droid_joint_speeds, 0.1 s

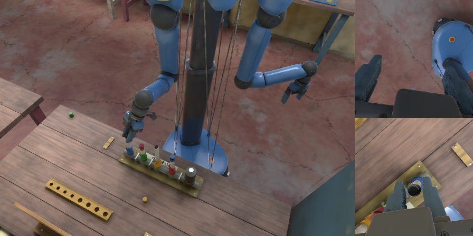R joints 25 -15 133 -16 -94 31, 351 -406 194, 24 -40 -88, -86 -51 0, 28. L joints 85 -9 122 0 -113 -70, 106 500 143, 0 0 -100, 26 -97 0, 94. Torso joints 835. Base. Camera 980 -251 1135, -61 7 -79, 8 100 3

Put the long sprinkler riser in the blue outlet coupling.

[0.02, 0.01, -0.01, 0.01, 0.00, -0.01, 0.56, -0.01, -0.01, 0.02, 0.00, 0.00, 0.01, 0.00, 0.000, 0.000, 0.000, 0.00]
